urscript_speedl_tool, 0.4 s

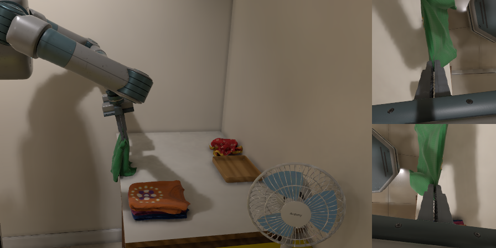R -244 571 1492, 17 98 9, 96 -19 20, 4. L -276 571 1636, 19 98 -1, -96 18 -21, 4. Base. Camera 1539, 2 32 95, 100 -5 0

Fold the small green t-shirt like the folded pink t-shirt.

speedl(in_tool([-0.003, 0.047, 0.057, 0.07, 0.00, 0.00]), a=5) # right
rq_move(255) # right
speedl(in_tool([0.000, -0.049, 0.057, -0.08, -0.01, 0.02]), a=5) # left
rq_move(252) # left
set_base([0.000, 0.000, 0.000])
